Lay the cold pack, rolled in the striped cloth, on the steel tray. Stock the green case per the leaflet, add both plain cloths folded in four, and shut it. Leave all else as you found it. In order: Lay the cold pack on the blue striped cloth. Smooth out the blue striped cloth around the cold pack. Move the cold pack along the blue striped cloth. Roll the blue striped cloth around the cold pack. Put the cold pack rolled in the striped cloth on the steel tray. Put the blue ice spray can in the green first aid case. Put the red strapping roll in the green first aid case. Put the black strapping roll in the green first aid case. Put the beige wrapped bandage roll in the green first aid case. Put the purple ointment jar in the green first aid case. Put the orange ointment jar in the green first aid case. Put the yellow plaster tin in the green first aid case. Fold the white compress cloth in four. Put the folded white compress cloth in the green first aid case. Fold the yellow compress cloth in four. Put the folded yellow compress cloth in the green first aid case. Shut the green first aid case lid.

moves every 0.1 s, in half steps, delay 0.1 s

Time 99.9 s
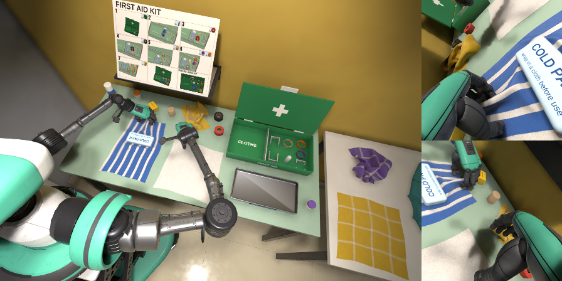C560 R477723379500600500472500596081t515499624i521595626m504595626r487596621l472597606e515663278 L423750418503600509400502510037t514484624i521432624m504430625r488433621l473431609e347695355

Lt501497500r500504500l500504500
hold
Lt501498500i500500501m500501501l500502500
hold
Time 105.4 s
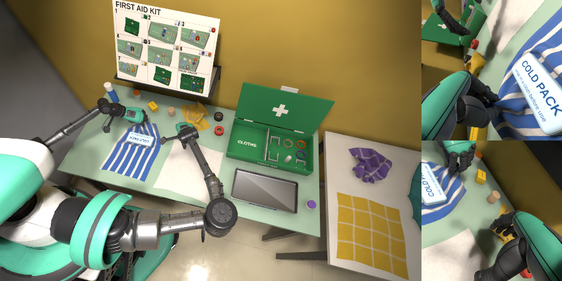C560 R477723379500600500472500596081t515499624i521595626m504595626r487596621l472597606e515663278 L421736408510593535401505516000t516459624i525449626m503454625r488453622l473451609e328703349

L493494466516500497500
L493496465518500496500
L491498465518500496500
L490500463517500494500
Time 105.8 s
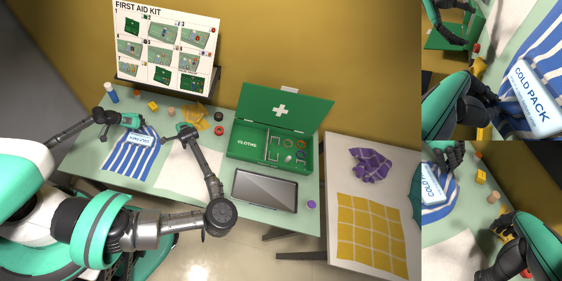C560 R477723379500600500472500596081t515499624i521595626m504595626r487596621l472597606e515663278 L419735401512588547402505517000t516459624i525449626m503454625r488453622l473451609e320707344

L490500463517500494500
L493500465516500497500
L493504466516500497500
L492510469516500497500
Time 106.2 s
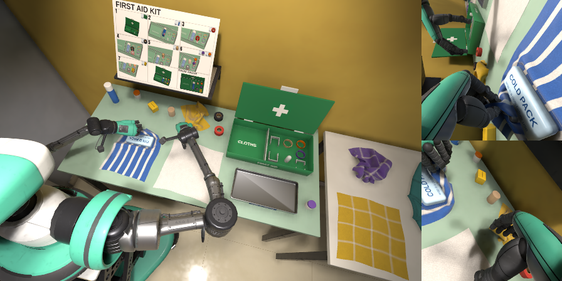C560 R477723379500600500472500596081t515499624i521595626m504595626r487596621l472597606e515663278 L417735394515581557402506517000t516459623i525449626m503454625r488453622l473451609e314710338

L493516471514500498500
L493522471514500498500
L493526473513500496500
L496520480510500497500
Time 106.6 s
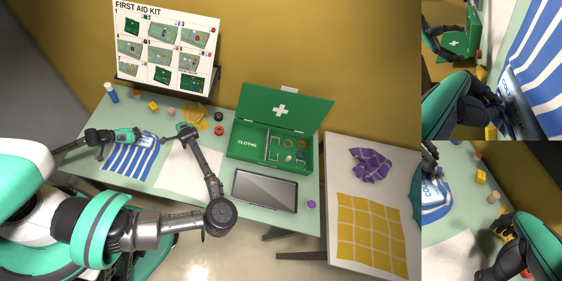C560 R477723379500600500472500596081t515499624i521595626m504595626r487596621l472597606e515663278 L416739387517573566402507518000t516459623i525449626m503454625r488453622l473451609e308714329

L496512489506500498500
hold
L499502498t501482492
hold
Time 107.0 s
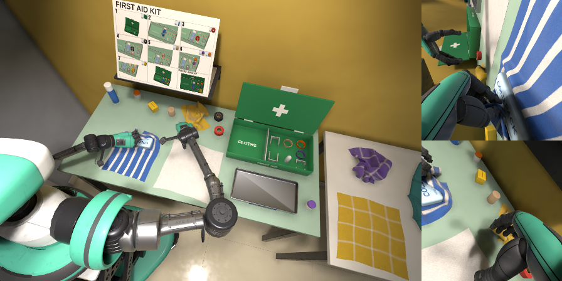C560 R477723379500600500472500596081t515499624i521595626m504595626r487596621l472597606e515663278 L415741386518571568402507518000t516459623i525449626m503454625r488453622l473451609e307715327

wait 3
L501494504498500501500
L503486510494500502500
L504476518490500503500
L506470525487500504500
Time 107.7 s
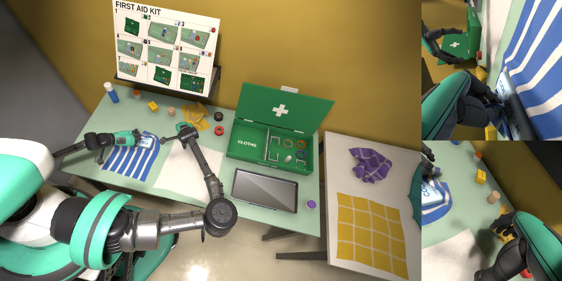C560 R477723379500600500472500596081t515499624i521595626m504595626r487596621l472597606e515663278 L416739387517573566402507518000t517459623i525449626m503454625r488453622l473451609e308714328

L508472531484502503500
L511478532484502503500
L509486535482500504500
L507494535480500504500
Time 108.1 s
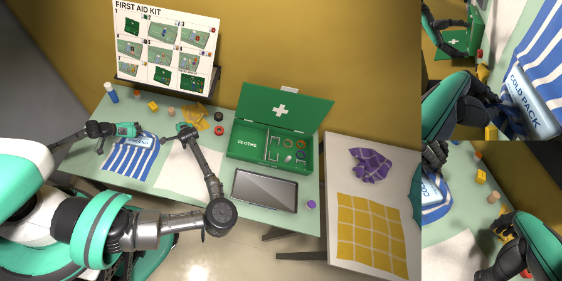C560 R477723379500600500472500596081t515499624i521595626m504595626r487596621l472597606e515663278 L418734394515581556402506518000t516459623i525449626m503454625r488453622l473451609e313710338

L509500539478500505500
L511504541477500506500
L511506541477500506500
L509508539478500505500
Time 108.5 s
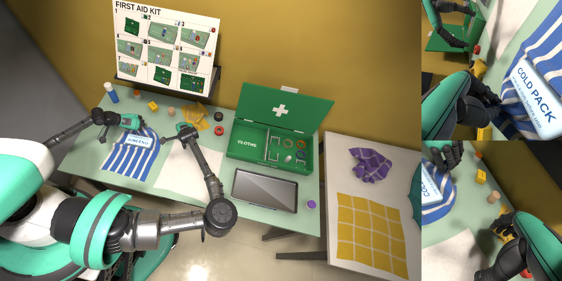C560 R477723379500600500472500596081t515499624i521595626m504595626r487596621l472597606e515663278 L420735402512590542402505517000t516459623i525449626m503454625r488453622l473451609e321706346

L509512539478500505500
L508514537480500504500
L509518535480500504500
L509524533480500504500
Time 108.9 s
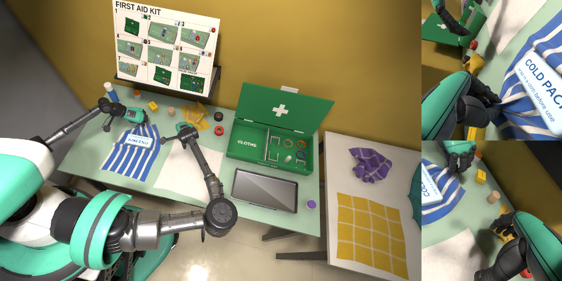C560 R477723379500600500472500596081t515499624i521595626m504595626r487596621l472597606e515663278 L422739410509596527401504516000t516459623i525449626m503454625r488453622l473451609e331701351

L508528531480500504500
L506528525483500506500
L504530520483500506500
L502532514483500506500
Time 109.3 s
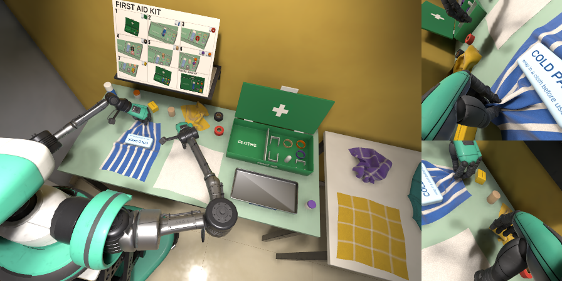C560 R477723379500600500472500596081t515499624i521595626m504595626r487596621l472597606e515663278 L423744415505599515401503516000t516459623i525449626m503454625r488453622l473451609e339698354

L503526510488500502500
L501516504492500501500
L498508501
L500502500
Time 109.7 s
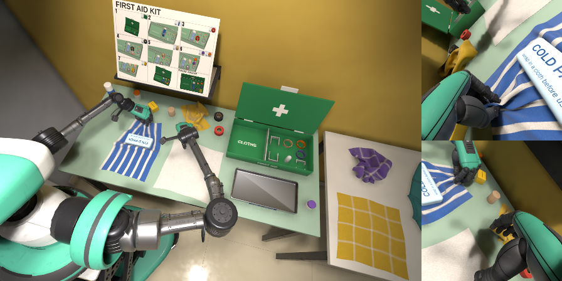C560 R477723379500600500472500596081t515499624i521595626m504595626r487596621l472597606e515663278 L423749416504600506401503516000t516459623i525449626m503454625r488453622l473451609e347693355

hold
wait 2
Lt500487495i495511496m501500499r499495501l498496501
Lt499510502i497490502m499480504r498480504l495482503
Lt499537503i500466503m499457503r498461503l497459499
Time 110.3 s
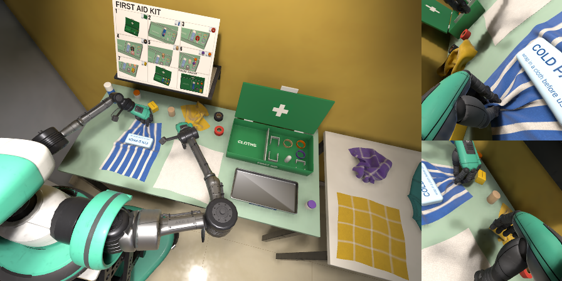C560 R477723379500600500472500596081t515499624i521595626m504595626r487596621l472597606e515663278 L423749416504600506401503516000t516459623i523448626m503452625r487450622l472449610e347693355

Lt500544501i500458500m500454500r500456499l501458495
Lt500536499i498466498m502469497l503471494
Li497480496m502486497r502485497l503488496
Lm501494499r501494498l502496499
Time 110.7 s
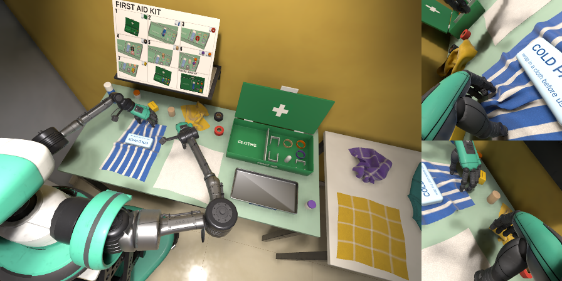C560 R477723379500600500472500596081t515499624i521595626m504595626r487596621l472597606e515663278 L423749416504600506401503516079t515501625i522408627m503406626r487405623l471405607e347693355

Li500496499m500497499l501497499
hold
L500502500
hold
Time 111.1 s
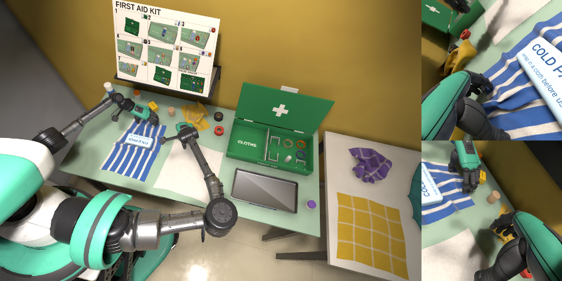C560 R477723379500600500472500596081t515499624i521595626m504595626r487596621l472597606e515663278 L423749416504600506401503516088t515505624i521402625m504402625r487401621l472401605e348693355

L500504500
hold
L500504500
hold
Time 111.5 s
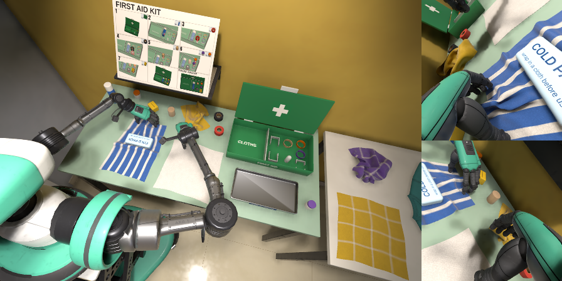C560 R477723379500600500472500596081t515499624i521595626m504595626r487596621l472597606e515663278 L423750416504600506401502516089t515506624i521402625m504402625r487401621l472401605e348693355

L498504501
hold
hold
Lt500498500
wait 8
L500504500t500498501
hold
hold
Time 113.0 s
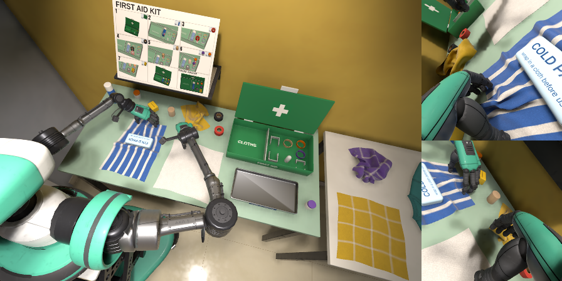C560 R477723379500600500472500596081t515499624i521595626m504595626r487596621l472597606e515663278 L423750416503600506401502516089t515506624i521402625m504402625r487401621l472401605e348693355

hold
hold
Lt500497500
hold
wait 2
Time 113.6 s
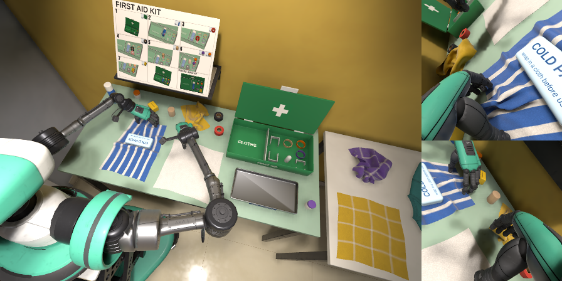C560 R477723379500600500472500596081t515499624i521595626m504595626r487596621l472597606e515663278 L423750416503600506401502516088t515505624i521402625m504402625r487401621l472401605e348693355

Lt499497501
hold
hold
L498504501
Lt500497501
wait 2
R497502505500496500500 L498500501
R492506509500490500500 L496494501
R487510517500480500500 L496484501497498499500t500498500
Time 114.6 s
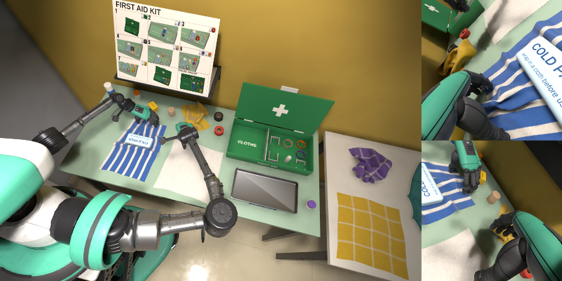C560 R477723380500600500470500595081t515499624i521595626m504595626r487596621l472597606e514664279 L423750416503600506401502516087t515503625i521402625m504402625r487401621l472401605e348693355

R482512523500472500500 L496474501t500501499
R483510520501476502500 L496476501498498501500t500502499
R489506512501484502500 L497484499t500503499
R496502506 L497492499
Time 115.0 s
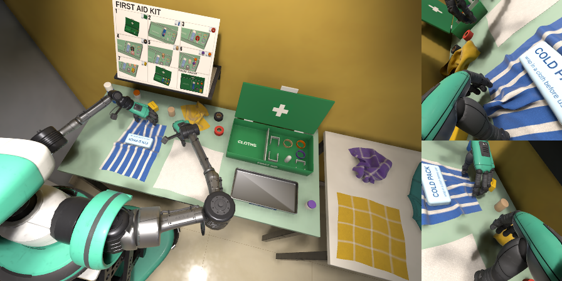C560 R473726384500600500454500589081t515499624i521595626m504595626r487596621l472597606e513666285 L422745417503600505401502515087t515504625i521402625m504402625r487401621l472401605e346693356

R498500501500498500500
hold
hold
R497502503500498500500t500504500m500498499r500497500l500498501 Lt500496500i500503500m500503500r500503500
R493504511500494500500t500509500i500494499m500492499r500491500l500493503 L498498501t500491500i500508500m500509500r500509500l500504502
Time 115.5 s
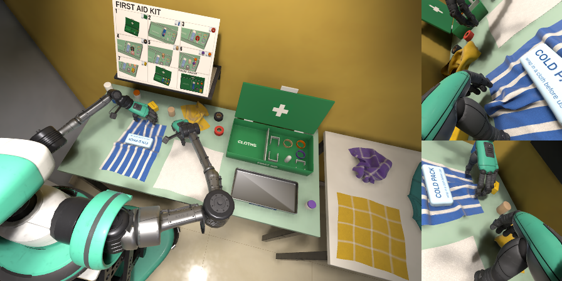C560 R473726384500600500452500588081t515499624i521595626m504595626r487596621l472597606e513666285 L422745416503600505401502515088t515505624i521402625m504402625r487401621l472401605e346693356

R483508520502488499500t500513500i500490499m500488500r500487500l500489503 L494498502t500487500i500512500m500513500r500512500l500507503
R477510526502482499500t500513500i500490499m500488500r500488500l500489502 L489500504t500488500i500512500m500513500r500512500l500508503
R474512530502480499500t500512500i500489500m500488500r500488500l500488500 L489500504t500488500i500512500m500512500r500512500l501509502
R473514532502480499500t500502500i500497500m500499500r500495500l500495500 L489500504t500489500i500511500m500511500r500512500l500511501
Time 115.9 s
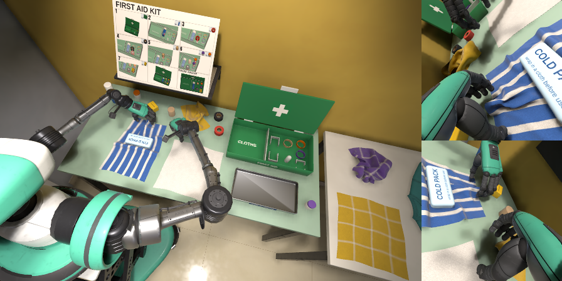C560 R469728389500600501443499582055t515512624i521584625m504582625r487582621l472584610e511669292 L421745417503600505401502514061t515491624i521415625m504416625r487414621l472409608e345693356

R472514530504480499500t501511499i500493500m500498500r500496500l500496500 L490498503t500495500i500502500m500501500r500506500l500510501
R473514528504480499500t500501500i500497500m500497500r500498500 L490500503t500501500i500501500m500501500r500501500l500502500
R473516528502482499500t500502500i500495500 L490500503t500498500i500503500m500502500r500501500l500504500
R473516528502482499500t500507499i500495500 L489500504t500494500i500505500m500503500r500505500l500507500
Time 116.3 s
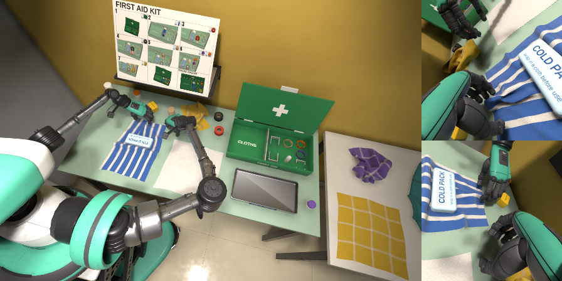C560 R464731395500600502433499574043t516520624i521578625m504578625r487577621l472579610e508671298 L419745418503600505401502515049t515485624i521421625m504421625r487422621l472418609e344693356

R473516528504480499500t499500500i500499500 L489498504t500499500i500502500m500501500r500502500l500502500
R473516526504480499500t500506499i500497500m500498500 L489498504t500498500i500502500m500501500r500503500l500503500
R470518525502480499500t500496500i500501500m499500500 L490500503i500500499r500499500l500499500
R473518526502480499500t500497500e472508537 L490500503t500499500i500501500r500499500
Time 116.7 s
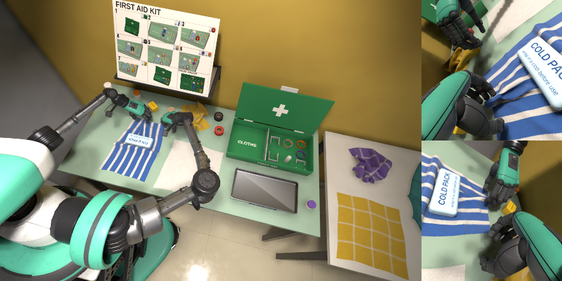C560 R458735401500600504422498562036t515523624i521574625m504574625r487576621l472578610e501676308 L416745419503600505401502515042t515482624i521425626m504424625r487426622l473423609e342693356

R473518526502480499500t500496501m500501500 L491500505
R472516524504480499500t500498501 L489498506
R470518523502482499500 L491498505
R472518524502484499500 L490500503i500499500
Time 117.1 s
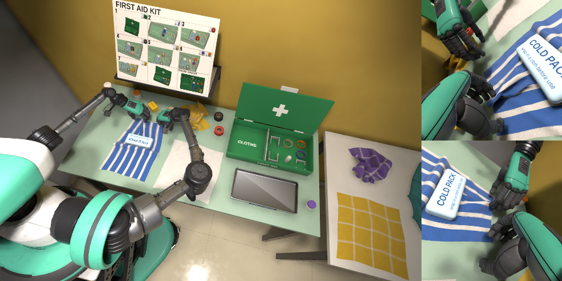C560 R452739407500600505413497550041t515519624i521575625m504575625r487576621l472578610e494678316 L414745420503600505401502515041t515481624i521426626m504424625r487424622l473422609e342693357

R472520524502484499500 L490504503
R471520522502484499500 L489506506
R469522521499484498500 L490506508
R473522519499484498500 L491506505
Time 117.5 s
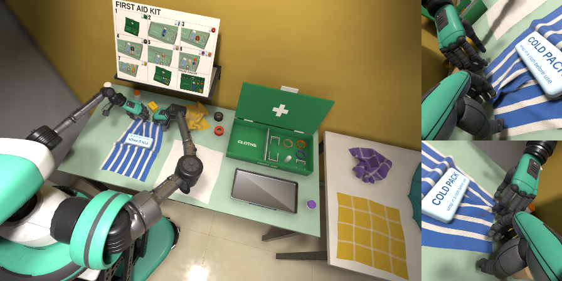C560 R446744411500600506408497539041t515519625i521575625m504575625r487576621l472578610e485680323 L412746421503600505401502515042t515481624i521425626m504424625r487424622l473422609e341693357

R480516515500488500500 L492506502
R486508509502494499500
L498500501
R500502500
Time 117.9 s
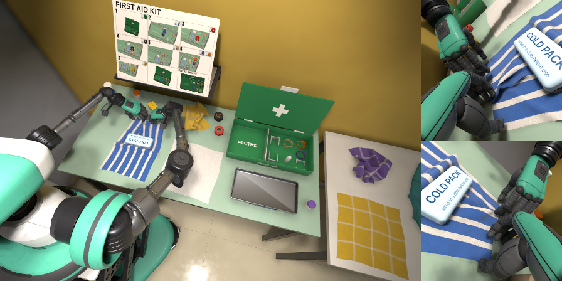C560 R442747414500600505405498532041t515519625i521575625m504575625r487576621l472578610e479681327 L411747421503600505401502515042t515481624i521425626m504424625r487424622l473422609e341693357

R502500499500500500500
R500500500
hold
L500498500
R498498501 L502494499500502500500
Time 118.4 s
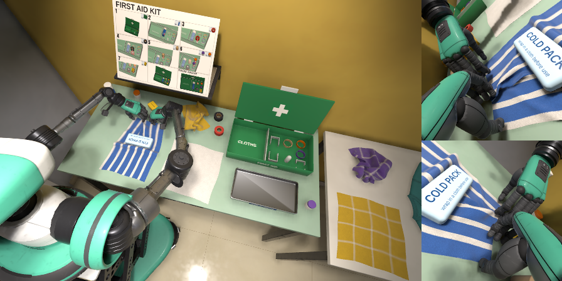C560 R442747414500600506405498532041t515519625i521575625m504575625r487576621l472578610e479681327 L411747421503600505401502515042t515481624i521425626m504424625r487424622l473422609e341693357

L503488497
R494498500 L503480497
R490498501 L501476497
R488498502 L499478498
